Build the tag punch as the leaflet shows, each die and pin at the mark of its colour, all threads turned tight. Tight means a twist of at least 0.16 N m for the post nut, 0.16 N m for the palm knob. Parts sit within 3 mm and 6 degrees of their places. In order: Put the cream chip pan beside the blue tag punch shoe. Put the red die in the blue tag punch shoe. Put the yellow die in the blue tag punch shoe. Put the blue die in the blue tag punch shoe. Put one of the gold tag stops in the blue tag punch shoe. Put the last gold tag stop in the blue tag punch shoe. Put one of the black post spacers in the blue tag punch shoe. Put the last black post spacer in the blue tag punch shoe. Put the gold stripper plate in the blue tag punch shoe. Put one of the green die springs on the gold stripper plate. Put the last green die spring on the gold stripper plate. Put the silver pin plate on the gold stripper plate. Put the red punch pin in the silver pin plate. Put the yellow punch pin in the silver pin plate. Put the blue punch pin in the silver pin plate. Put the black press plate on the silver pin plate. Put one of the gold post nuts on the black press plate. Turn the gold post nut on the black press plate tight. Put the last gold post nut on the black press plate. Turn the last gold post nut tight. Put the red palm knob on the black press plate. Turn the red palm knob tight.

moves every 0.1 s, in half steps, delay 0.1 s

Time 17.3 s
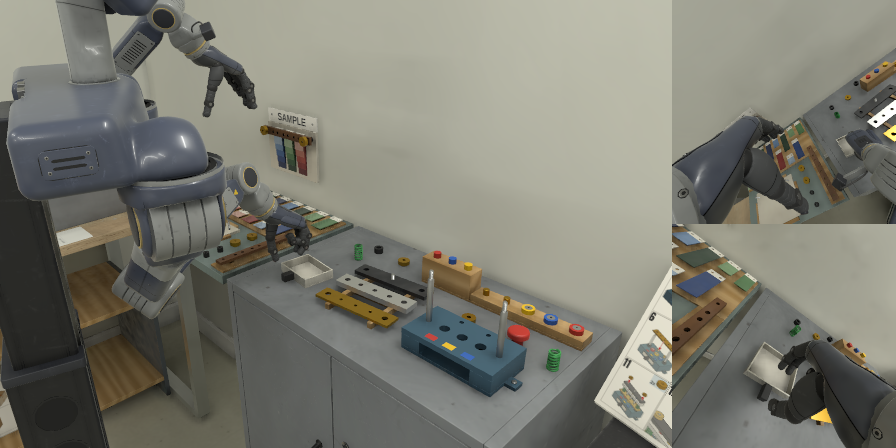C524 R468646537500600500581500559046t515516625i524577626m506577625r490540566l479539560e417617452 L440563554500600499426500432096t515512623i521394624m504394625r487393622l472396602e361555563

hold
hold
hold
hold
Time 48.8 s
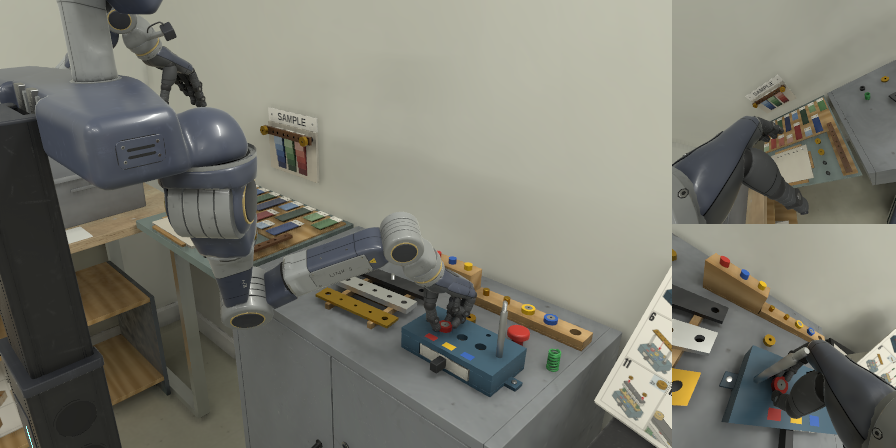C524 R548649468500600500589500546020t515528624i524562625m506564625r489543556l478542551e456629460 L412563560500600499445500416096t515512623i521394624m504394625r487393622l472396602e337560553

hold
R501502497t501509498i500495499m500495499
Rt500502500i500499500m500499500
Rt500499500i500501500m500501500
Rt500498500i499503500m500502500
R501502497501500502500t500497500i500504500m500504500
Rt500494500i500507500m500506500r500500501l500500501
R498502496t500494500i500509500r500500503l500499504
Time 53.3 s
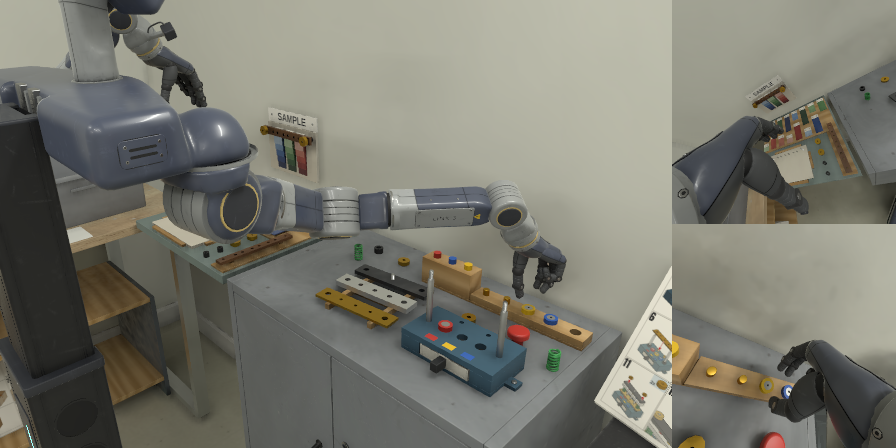C524 R594644489499600499589501546039t515520625i524574625m506574625r490540566l479539559e496596475 L412563560500600499445500416096t515512623i521394624m504394625r487393622l472396602e337560553

R497518499
hold
hold
R499500498
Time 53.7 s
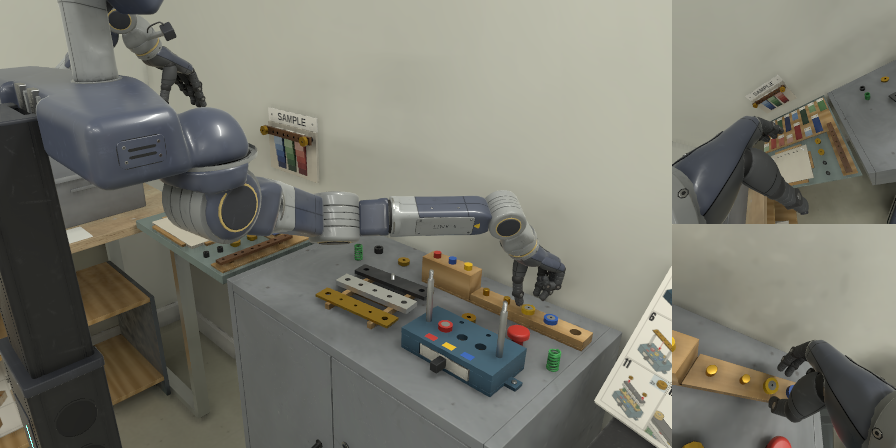C524 R595649489500600500589500546039t515520625i524574625m506574625r490540566l479539559e496598474 L412563560500600499445500416096t515512623i521394624m504394625r487393622l472396602e337560553

hold
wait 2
R500508500
R499518503
R499522503
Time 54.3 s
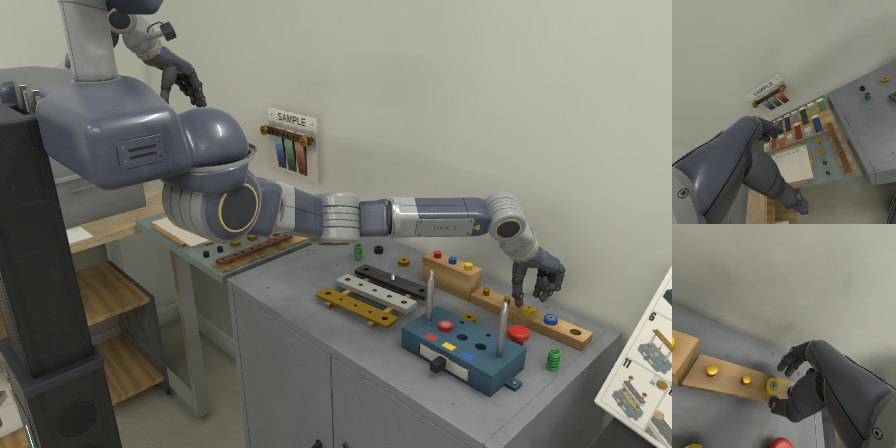C524 R595650490500600500589500546039t515520625i524574625m506574625r490540566l479539559e496598474 L412563560500600499445500416096t515512623i521394624m504394625r487393622l472396602e337560553

R500522500
R499516498
R498510496
R498504496
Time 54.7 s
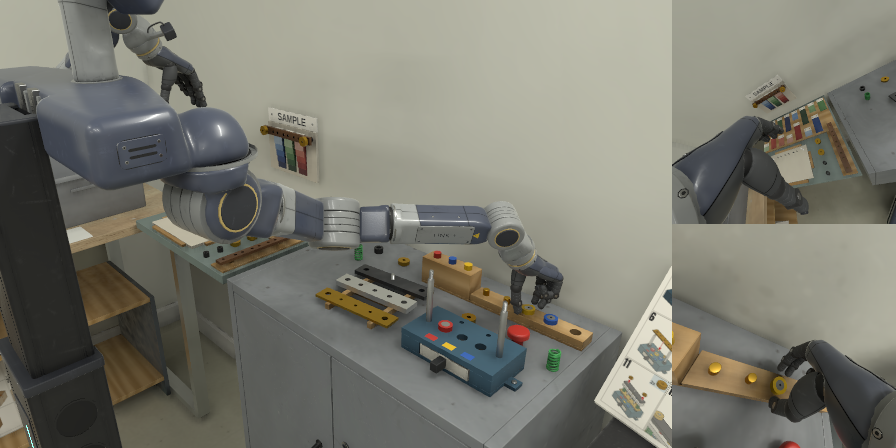C524 R595654490500600500589500546039t515520625i524574625m506574625r490540566l479539559e496600473 L412563560500600499445500416096t515512623i521394624m504394625r487393622l472396602e337560553

hold
hold
Rt500506500i500495500m500495500
hold
Ri500495500m500495500
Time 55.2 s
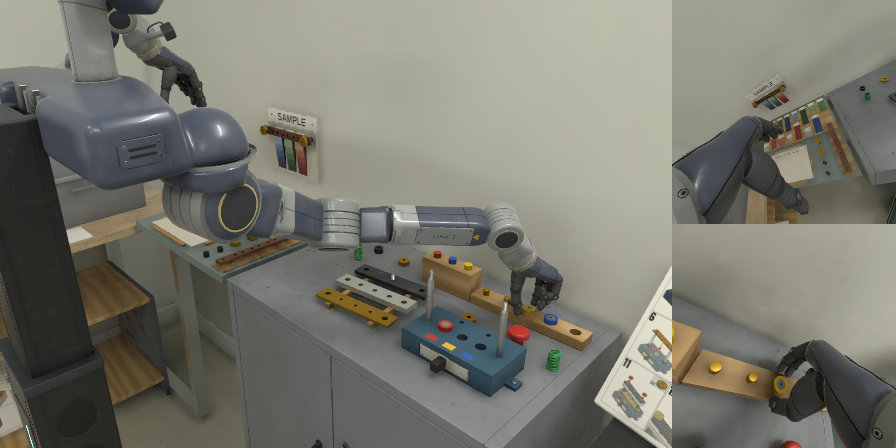C524 R595655490500600500589500546035t516522625i524572625m506571626r490540566l479539559e496600473 L412563560500600499445500416096t515512623i521394624m504394625r487393622l472396602e337560553

Rt499505500i500495500m500495500
Rt499505500i500495500m500495500
Rt500505500i500495500m500495500
Rt500500499i500495500
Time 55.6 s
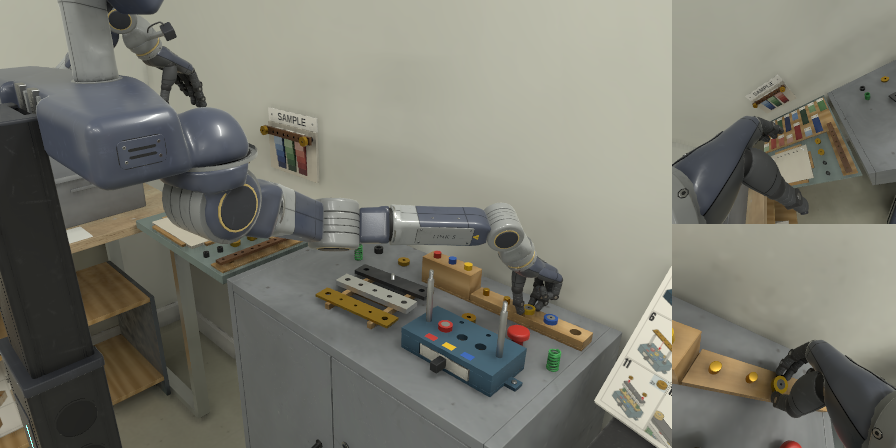C524 R595655490500600500589500546023t515527625i524565625m506566626r490540566l479539559e496600473 L412563560500600499445500416096t515512623i521394624m504394625r487393622l472396602e337560553

Ri500495500m500500499
R499500498t500507498i499498499m500497498
Rt501514497i499497499m500495498r500500497l500501498
Rl501500497
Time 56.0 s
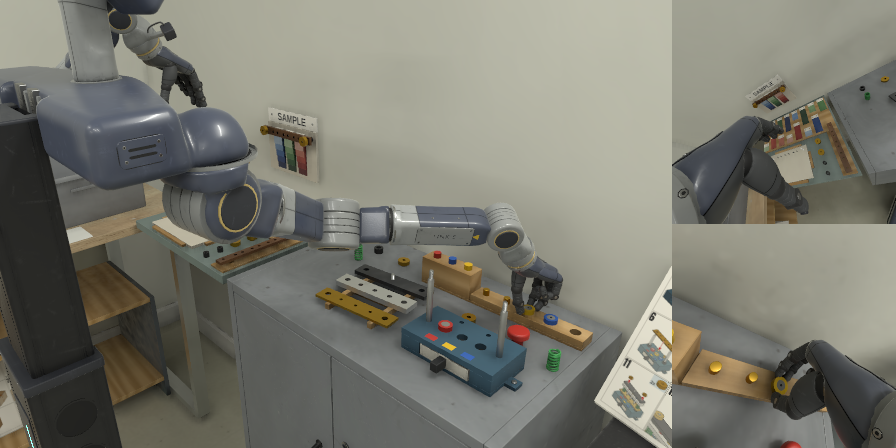C524 R595655490500600500589500546022t515527624i524563626m506565625r490540566l478539559e496600473 L412563560500600499445500416096t515512623i521394624m504394625r487393622l472396602e337560553

Ri499496499r500500497l501501497
Rm500494498r500500497l501501498
Rt501510498l501501498
Rr500500497l500500498
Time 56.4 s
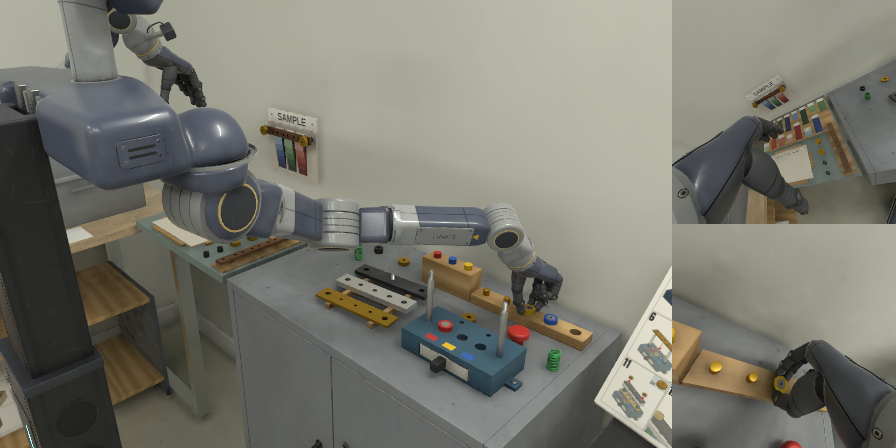C524 R595655490500600500589500546021t515529624i524564626m507565625r490540562l479540556e496600473 L412563560500600499445500416096t515512623i521394624m504394625r487393622l472396602e337560553

hold
Rm499494498r500501497l500500498
R499492498
R499480498
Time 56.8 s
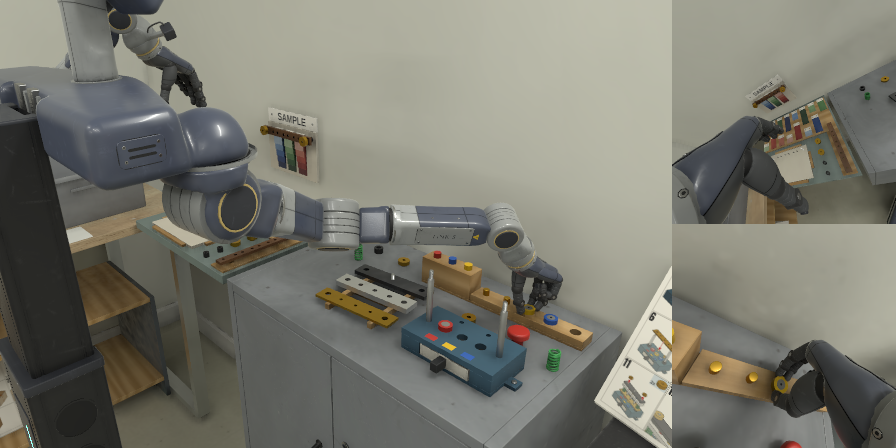C524 R595655490500600500589500546021t515529625i523564626m506565625r490541559l478540553e496600473 L412563560500600499445500416096t515512623i521394624m504394625r487393622l472396602e337560553

R488470490r500501498l500501498e493488513
R469466476
R447468460
R429474447t500511497i500495498r500501499l500501499
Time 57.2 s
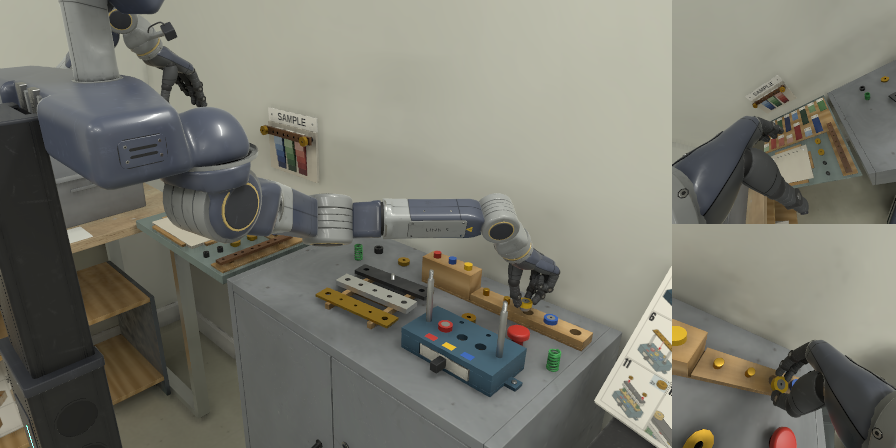C524 R591648487500600500589500546020t515529625i523564626m506564625r490542557l478541551e493599475 L412563560500600499445499416096t515512623i521394624m504394625r487393622l472396602e337560553

R422480442t500513496m500493497e443520516
R420484438t500514496i499494498e447518512
R420486438t500515496m500492497e449522507
R420488438t500514496e454524502
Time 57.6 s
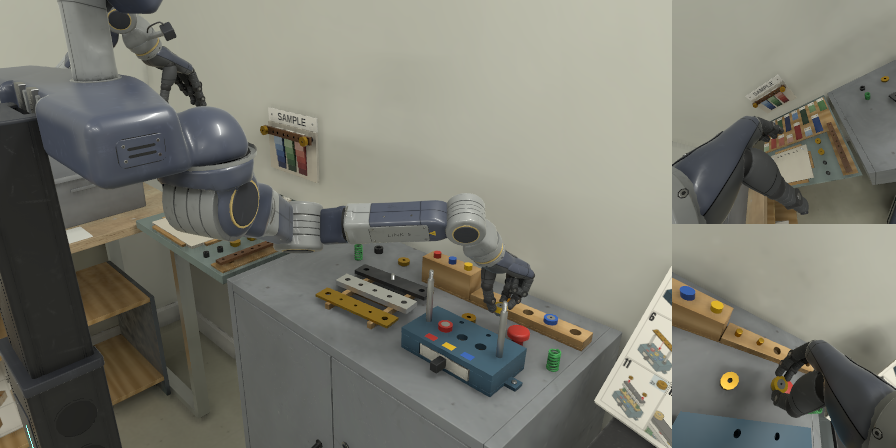C524 R573644474501600500589499546020t515529624i524563625m506565625r490543556l478542551e480604479 L412563560500600499445499416096t515512623i521394624m504394625r487393622l472396602e337560553

R424492443e459520499
R434496449e464518496
R449502459e474516493
R465508473e483512493
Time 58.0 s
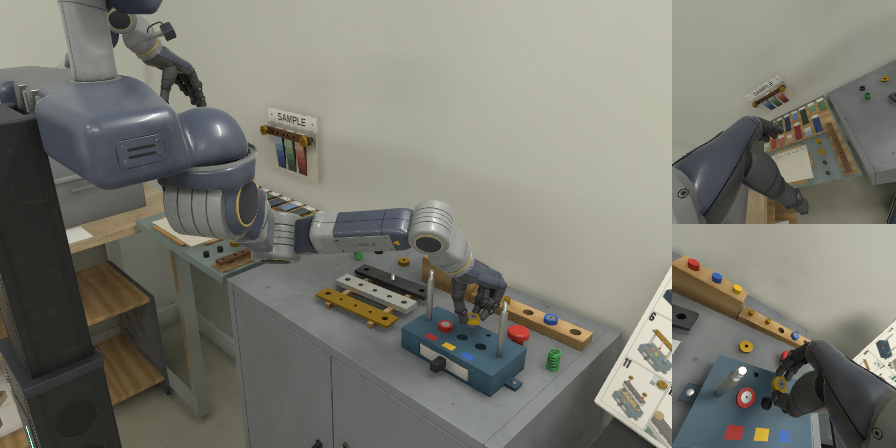C524 R558642463501600500589499546020t515529624i524563625m506564625r490543556l478542551e470609479 L412563560500600499445499416096t515512623i521394624m504394625r487393622l472396602e337560553

R481508485e491508496
R493504490e499502498
hold
R501500497498500501500
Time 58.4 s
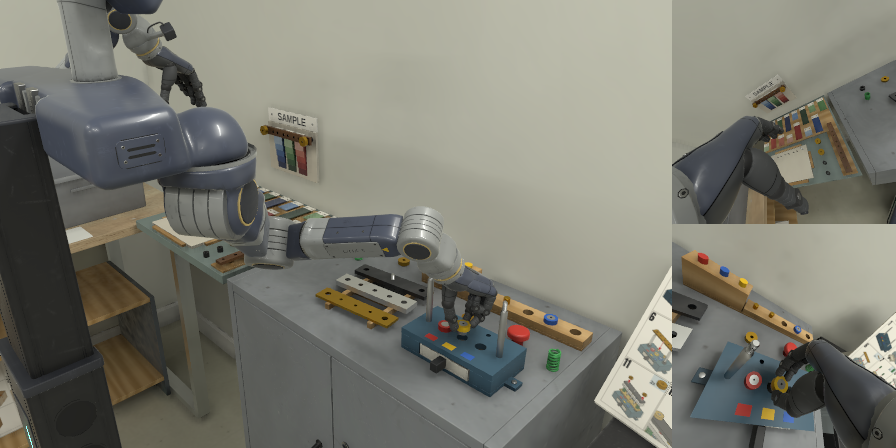C524 R554644460500600500589500546020t515529624i524563625m506564625r490543556l478542551e467611478 L412563560500600499445499416096t515512623i521394624m504394625r487393622l472396602e337560553

hold
hold
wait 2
R499502498
R499506498501500497500
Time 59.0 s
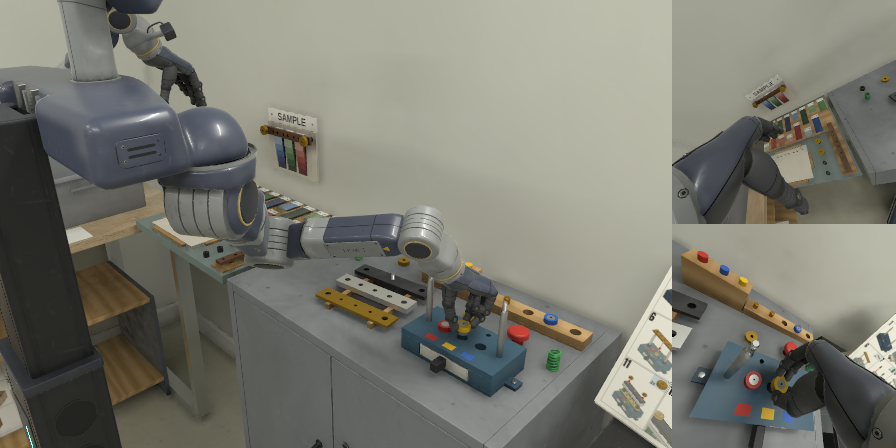C524 R554644460500600499589501546020t515529624i524563625m506564625r490543556l478542551e467611478 L412563560500600499445500416096t515512623i521394624m504394625r487393622l472396602e337560553

R499510498500500496500
R499510498500500496500
R498508496t499514496
R498508496
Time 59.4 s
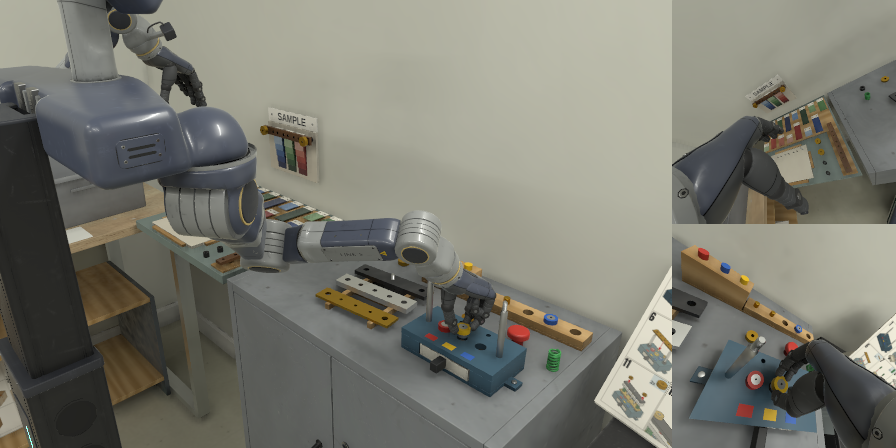C524 R554646461502600499589498546020t515529624i524563625m506564625r490543556l478542551e465613477 L412563560500600499445500416096t515512623i521394624m504394625r487393622l472396602e337560553

R499510498
R499510498
R501510497
R501508497
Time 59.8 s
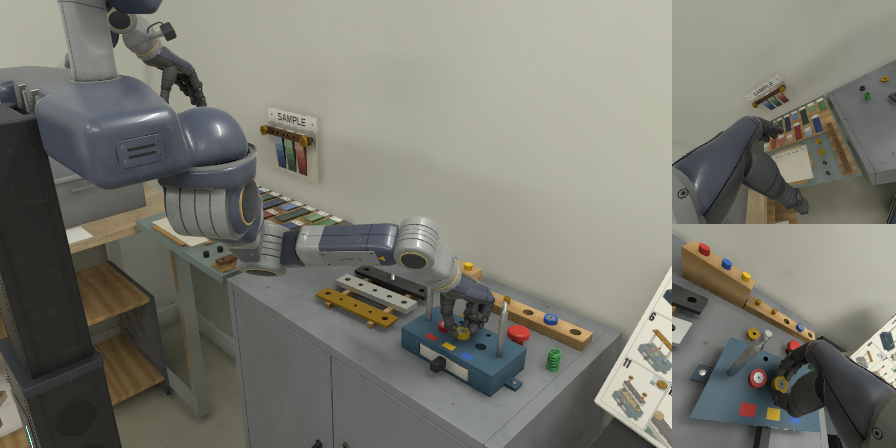C524 R554648461502600499589498546020t514529624i524563625m506565625r490543556l478542551e464614476 L412563560500600499445500416096t515512623i521394624m504394625r487393622l472396602e337560553

hold
hold
Rt500513497
Rt500506498i500497499m500496498
Rt500499500i500501500m500501500
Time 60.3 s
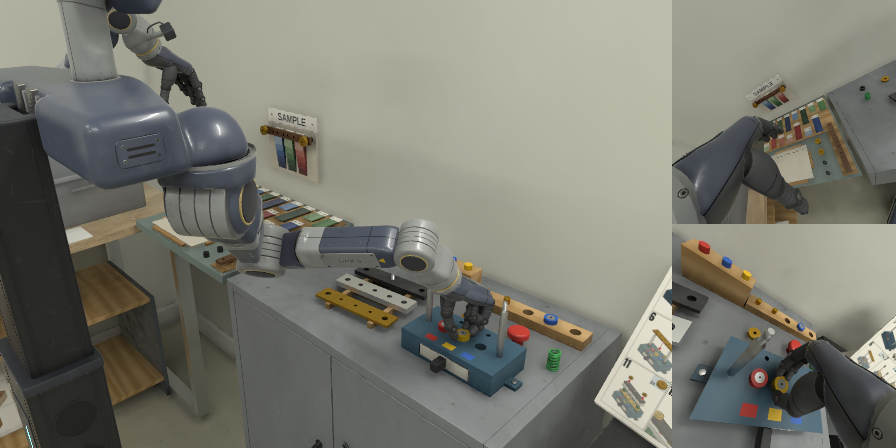C524 R554649461502600499589498546020t514529624i524563625m506565625r490543556l478542551e463614476 L412563560500600499445500416096t515512623i521394624m504394625r487393622l472396602e337560553

Rt500498500i500502500m500502500
Rt500497500i500503500m500503500
Rt500496500i500504500m500503500
Rt500494500i500505500m500505500r500499502l500499502
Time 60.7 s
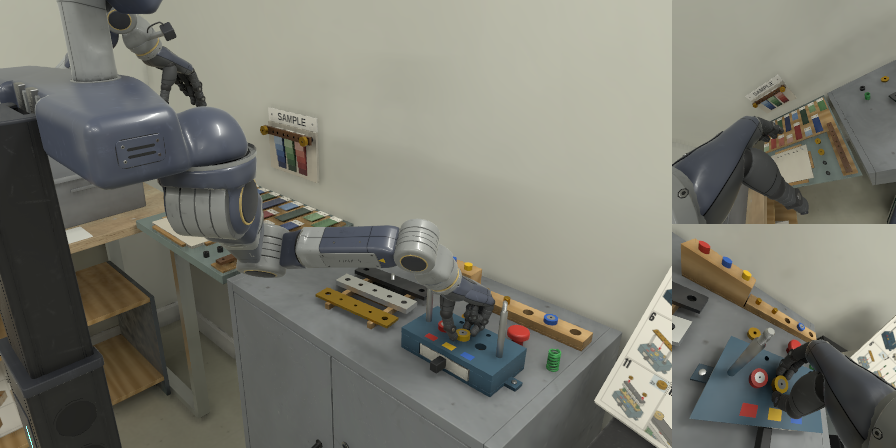C524 R554649461502600499589498546024t514527624i524566625m506568625r490543556l478542551e464614476 L412563560500600499445500416096t515512623i521394624m504394625r487393622l472396602e337560553

Rt501493500m500503500r500499504l500499503
Ri500503500r500497505l501498506
Rt501495501r500499506l501499504
hold
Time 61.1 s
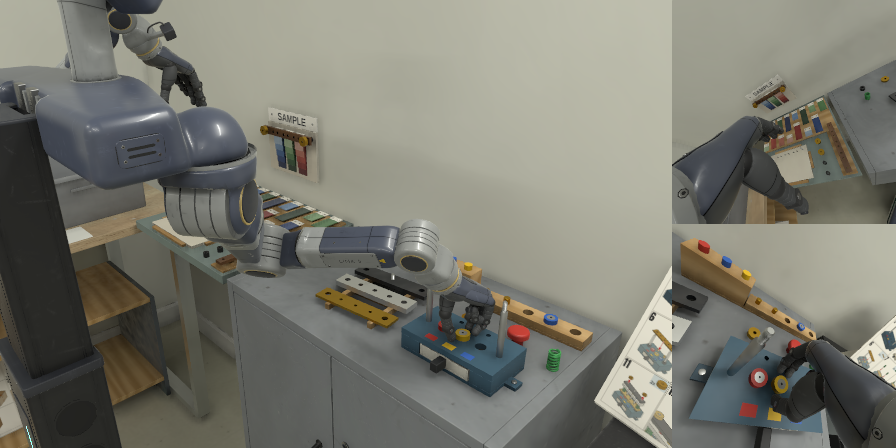C524 R554649461502600499589498546033t514523624i524571625m506571625r490540560l478540555e464614476 L412563560500600499445500416096t515512623i521394624m504394625r487393622l472396602e337560553

Rt502496501r500501503l500500502
Rr500500502
Rr500500502l500500502
hold
Rr500500501
R498492496t503497501l500499501
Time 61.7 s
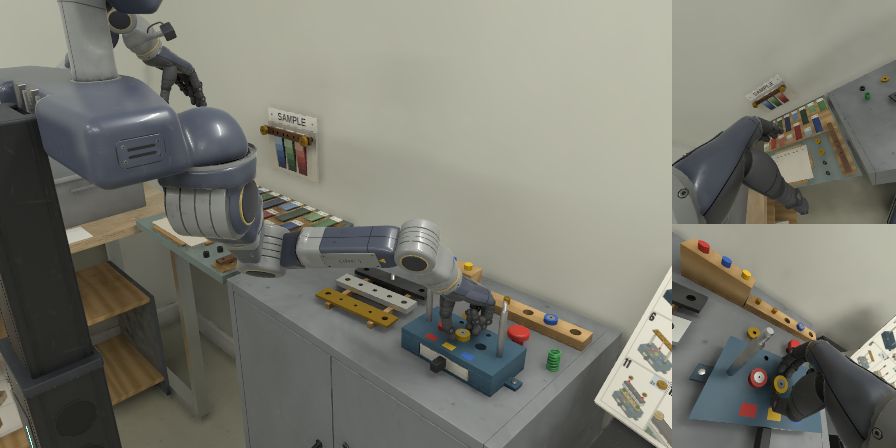C524 R554649460502600499589498546034t514522624i524571625m506571625r490540565l478540558e464614476 L412563560500600499445500416096t515512623i521394624m504394625r487393622l472396602e337560553

R499478498
R501470497t500501500
R499474498t499503499l501500501
R499484498t498503499
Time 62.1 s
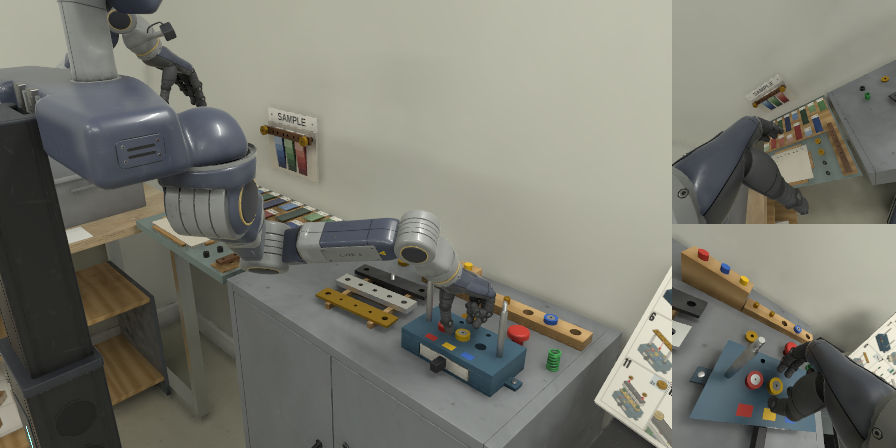C524 R554644461502600499589498546037t516520625i524571625m506571625r490540566l478539559e465613477 L412563560500600499445500416096t515512623i521394624m504394625r487393622l472396602e337560553

hold
R501498497
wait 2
Rt500499501i500502501m500499499
Rt500491502i498512502m499489492
Rt500479501i496524501m499478477
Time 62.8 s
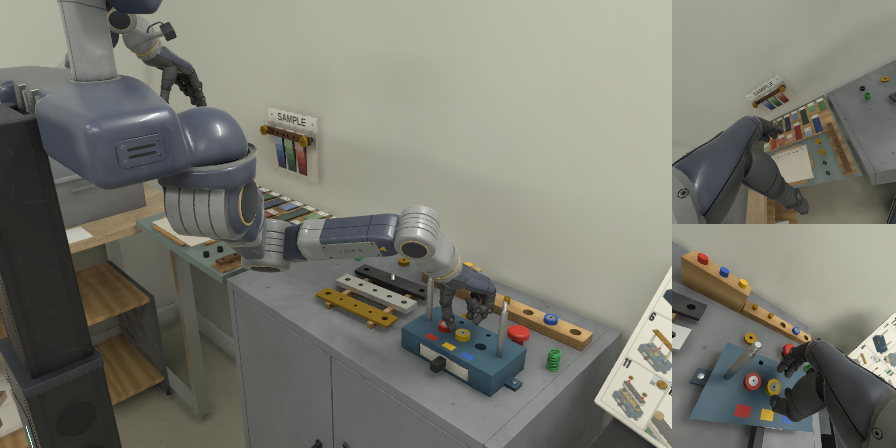C524 R554643461502600499589498546034t515522624i524572625m506571625r490540566l479539560e465612477 L412563560500600499445500416096t515512623i521394624m504394625r487393622l472396602e337560553

Rt500471499i495529499m500474459
Rt500474497i494523496m501483461
Ri494512497m501494476
Ri496504498m501500489
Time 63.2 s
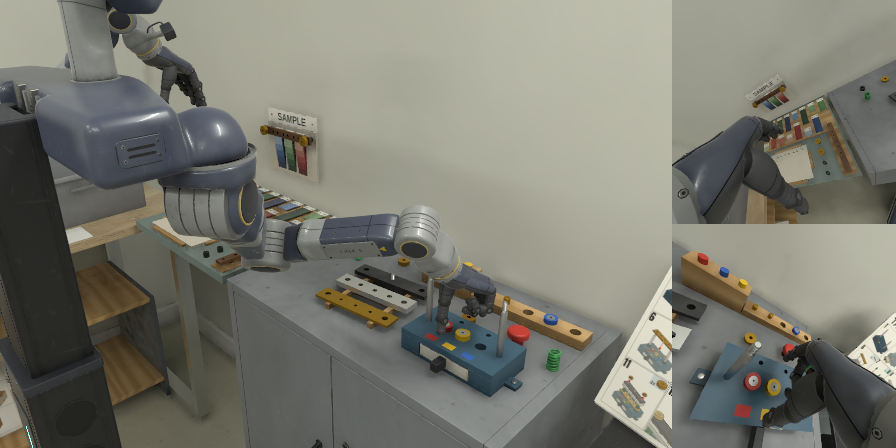C524 R554643461502600499589498546063t515494625i519601625m506543586r490540566l479539560e465612477 L412563560500600499445500416096t515512623i521394624m504394625r487393622l472396602e337560553

hold
Rm500501497
Ri500501500e504480516
Rm500500499e507456530
